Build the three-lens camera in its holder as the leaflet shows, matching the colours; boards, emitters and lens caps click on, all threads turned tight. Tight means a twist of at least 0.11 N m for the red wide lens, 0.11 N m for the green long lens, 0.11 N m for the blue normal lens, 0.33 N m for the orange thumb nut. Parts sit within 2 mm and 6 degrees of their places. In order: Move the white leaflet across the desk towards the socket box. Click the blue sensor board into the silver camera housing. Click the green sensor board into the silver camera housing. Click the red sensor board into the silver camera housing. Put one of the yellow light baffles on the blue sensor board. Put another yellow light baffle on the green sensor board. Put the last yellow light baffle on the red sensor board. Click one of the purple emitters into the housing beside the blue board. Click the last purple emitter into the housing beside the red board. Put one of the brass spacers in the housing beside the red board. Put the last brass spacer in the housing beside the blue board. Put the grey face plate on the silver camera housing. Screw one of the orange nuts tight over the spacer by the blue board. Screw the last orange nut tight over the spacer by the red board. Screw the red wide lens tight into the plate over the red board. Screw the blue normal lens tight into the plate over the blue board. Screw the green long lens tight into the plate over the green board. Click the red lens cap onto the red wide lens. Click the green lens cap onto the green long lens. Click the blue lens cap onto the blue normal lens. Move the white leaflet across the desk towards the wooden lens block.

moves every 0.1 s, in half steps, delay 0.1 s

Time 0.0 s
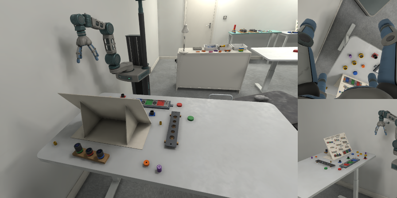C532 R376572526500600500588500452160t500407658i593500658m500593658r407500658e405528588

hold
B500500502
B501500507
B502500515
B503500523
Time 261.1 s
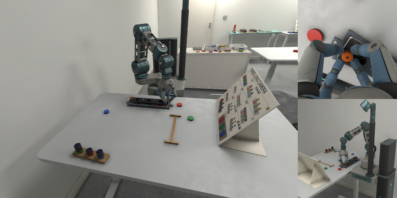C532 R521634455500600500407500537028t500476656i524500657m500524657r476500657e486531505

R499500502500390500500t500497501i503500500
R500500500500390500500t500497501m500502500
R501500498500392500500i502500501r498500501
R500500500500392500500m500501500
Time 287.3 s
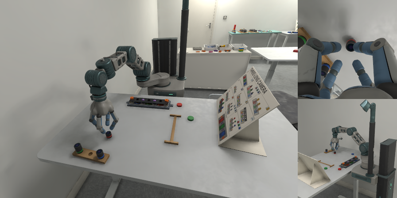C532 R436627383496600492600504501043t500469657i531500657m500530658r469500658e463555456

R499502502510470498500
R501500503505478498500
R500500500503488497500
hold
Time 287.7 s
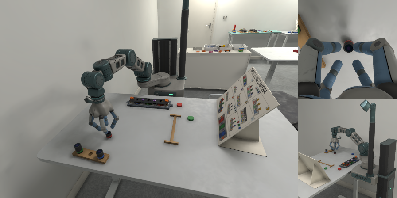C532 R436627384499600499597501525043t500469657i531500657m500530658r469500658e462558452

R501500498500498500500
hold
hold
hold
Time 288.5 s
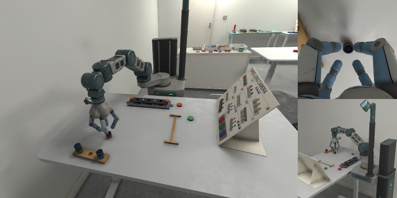C532 R436629384500600500596500527043t500469657i531500657m500530658r469500658e462559452

R499544502
R502534501
R502522501
R500510500
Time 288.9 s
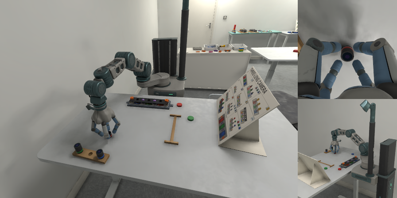C532 R436638385500600500596500527043t500469657i531500657m500530658r469500658e461561452

hold
hold
hold
Rt500506500i494500500m500494500r506500500
Rt500502499i498500499m500498499r502500499
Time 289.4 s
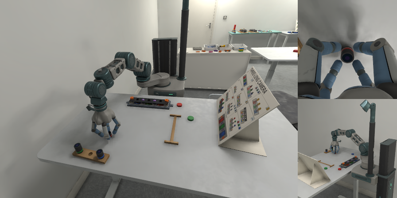C532 R436638385500600500596500527040t500470658i530500658m500530658r470500658e461562452

Rt500506497i490500496m500490496r510500496
Rt500505500i495500500m500495500r505500500
Rt500502501i498500501m500498501r502500501
Rt500501502i504500502m500504502r496500502
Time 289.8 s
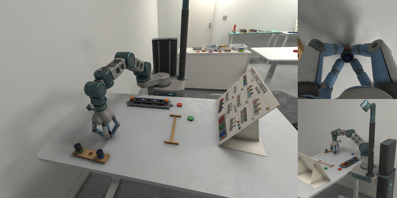C532 R436638385500600499596500527029t500476656i523500656m500523656r476500656e461562452

Rt500504501
Rt500501500i499500500m500499500r501500500
Rt500506497i488500496m500488496r512500496
Rt500511494i479500491m500479491r521500491
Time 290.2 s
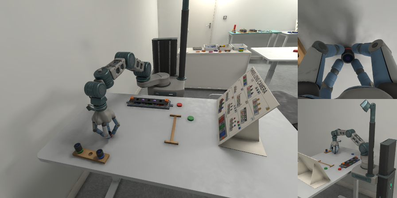C532 R436638385500600500596500527029t500478658i525500657m500525657r475500657e461562452

R500496500t500514493i478500489m500477489r523500489
R500480500r521500489
R505464504500498500500
R525460523500488500500t500512494
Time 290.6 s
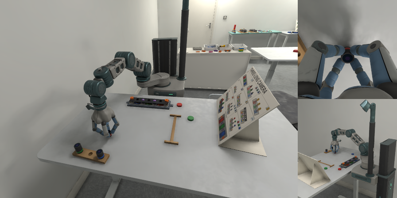C532 R437635385500600499596500527024t500479656i521500656m500522657r479500656e461560453

R546464545500478500500
R561472560500470500500
R571480569502464501500
R576486573503462499500
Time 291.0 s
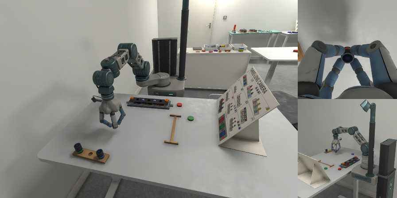C532 R447629395500600499590501544024t500479656i521500656m500522657r479500656e465552462

R576486573501462498500
R576488573501462498500
R576488573503462499500
R576488573503462499500
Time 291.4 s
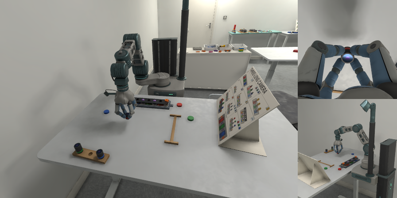C532 R463626410500600499574501567024t500479656i521500656m500522657r479500656e471541478

R576486573501462498500
R576486573501462498500
R576488573503462499500
R576488573503462499500
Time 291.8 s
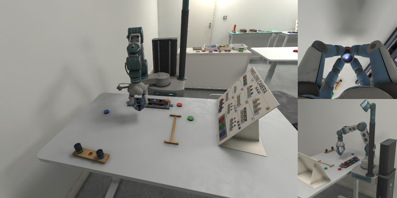C532 R479624426500600499553501585024t500479656i521500656m500522657r479500656e476534493

R574486572501462498500
R576486573501462498500
R577488571503462499500
R572488567503464499500e506494548
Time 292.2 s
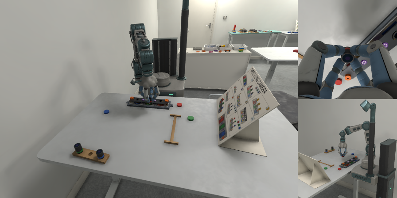C532 R495621442500600499527501596024t500479656i521500656m500522657r479500656e479530507

R565488562503468499500
R556490554501474498500
R544494540501478498500
R529496525502486501500i479499489r521499489
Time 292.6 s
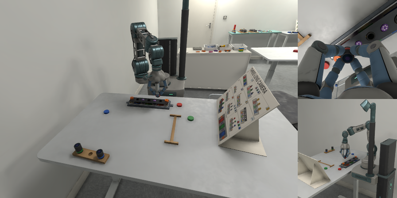C532 R508619454500600499505501600024t500479656i521500656m500522657r479500656e479529516

R517496516502492501500i479499489m500478488r521499489
R510498508i479499489r521499489
R503500503501498498500i480499489r521499489
Ri480499489r521499489
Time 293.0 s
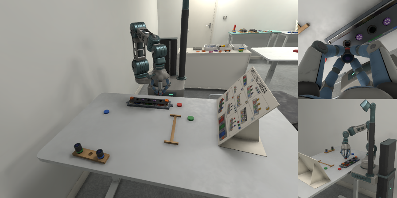C532 R511618457500600500500500600024t500479656i521500656m500522657r479500656e479529517

Ri480499489r521499489
Rt500511495i480498490r521498489
Ri480498490r521498489
Ri480498490r521498489
R500506500500494500500i480498490r521498489
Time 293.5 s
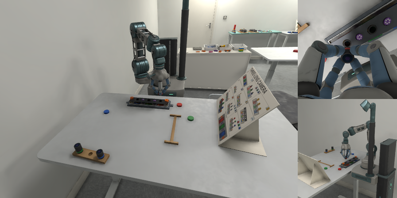C532 R511618457500600500500500600024t500479656i521500656m500522657r479500656e479529517

R500516500500488500500i480498489r521498489
R501526498500480500500i479498489r521498489
R501530498500476500500i479498489r521498489
R500530500500476500500i480498489r521498489
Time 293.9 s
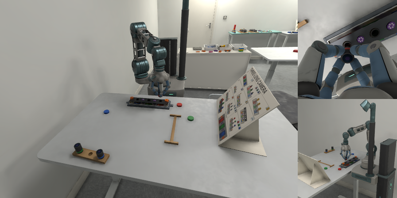C532 R511623457500600500489500599024t500479656i521500656m500522657r479500656e479529516

R499528502500480500500i480498489r521498489
R500524500500486500500i479498489r521498489
R500520500500490500500i480498489r521498489
R500516500i480498489r521498489
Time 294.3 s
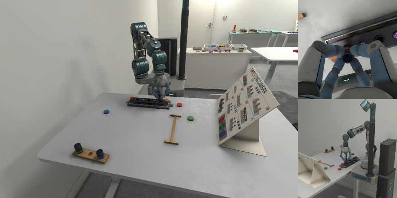C532 R511628457500600500476500597024t500479656i521500656m500522657r479500656e480529513

R500512500i480498489r521498489
Ri480498489r521498489
Ri480498490r521498489
Ri480498490r521498489
Ri480498490r521498489
R500502500498504499500i479497489r521497489
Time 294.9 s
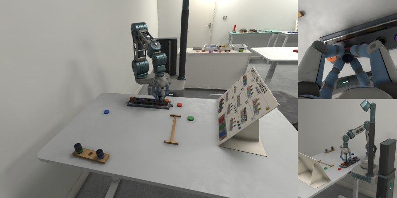C532 R511630457500600500474500597024t500479656i521500656m500522657r479500656e481529512

R500502500498524499500i479497489r521497489
R500502500500548500500i479497489r521497489
R500502500500576500500i480497489r521497489
R500502500500598500500i479497489r521497489
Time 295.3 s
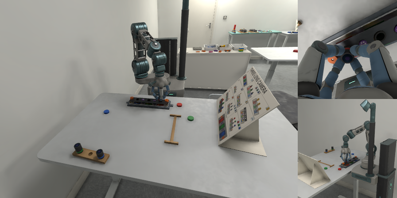C532 R511630457501600500498500600024t500479656i521500656m500522657r479500656e481529513

R500502500500608500500i479497489r521497489
R500502500500610500500i479497489r521497489
R500502500500610500500i479497489r521497489
R500502500500610500500i479497489r521497489
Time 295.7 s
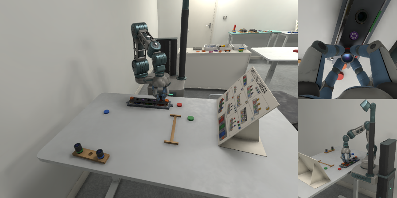C532 R511630457500600499569500572024t500479656i521500656m500522657r479500656e481529513

R500502500500612500500i479497489r521497489
R500502500500612500500i479497489r521497489
R499502497500610500500i479497489r521497488
R499502497500610500500i479497489r521497488
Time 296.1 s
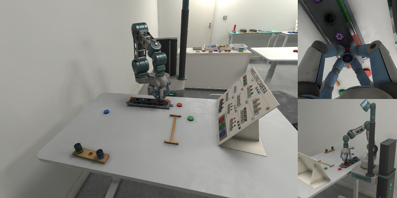C532 R511630457500600499600500500024t500479656i521500656m500522657r479500656e482530514

R498502499500610500500i479497489r521497489
R498502499500610500500i479497489r521497489
R498502499500610500500i479497489r521497489
R498502499501610498500i479496489r521496489
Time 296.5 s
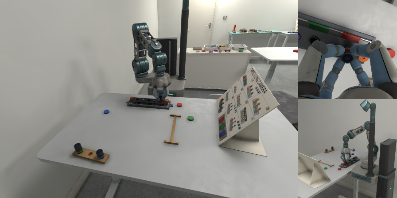C532 R511630458499600500569500428024t500479656i521500656m500522657r479500656e482530514

R498502499501610498500i479496489r521496489e496500494
R498502499500610500500i479496489r521496489
R498502499500610500500i479496489r521496489
R498502499500612500500t500511495i479496489r521496489
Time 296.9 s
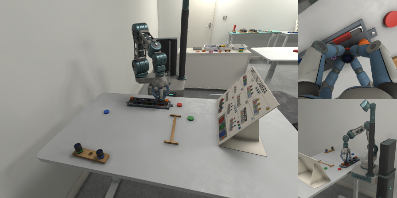C532 R511630458500600500496500400024t500479656i521500656m500522657r479500656e482530514

R498502499500610500500i479496489r521496489
R498502499500610500500i479496489r521496489e497498497
R498502499500610500500i479496489m500479489r521496489
R498502499501610498500i479496489r521496489
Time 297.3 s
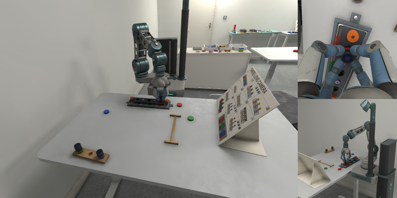C532 R511630457500600500425500434024t500479656i521500656m500522657r479500656e482530514

R498502499500610500500i479496489r521496489
R498502499500610500500i479496489r521496489e497500497
R498502499500610500500i479496489r521496489
R498502499500608500500i479496489r521496489
